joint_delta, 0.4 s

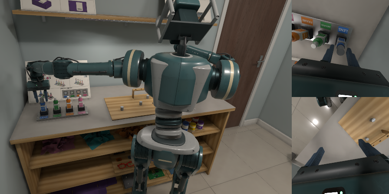R joints 91 14 -79 96 -88 101 -98, 416 3 256, 0 0 -100, 0 100 0, 110. L joints 95 111 -108 52 98 -78 -29, 88 787 115, 0 -1 -100, -52 86 -1, 40. Torso joints 443. Base. Camera -767 36 663, 89 11 -44, 17 -98 8

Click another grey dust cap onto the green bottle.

L441559633646455434591500 B500500500
